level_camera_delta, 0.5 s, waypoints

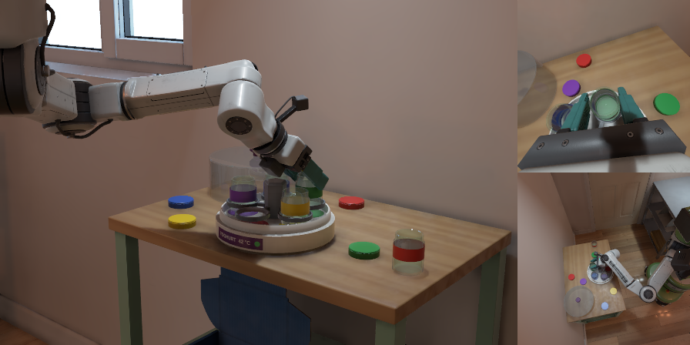R 97 359 1322, 57 67 47, 64 -1 -77, 51. Camera 469, 0 25 97, 100 0 0

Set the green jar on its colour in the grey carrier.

R499511499500500500489
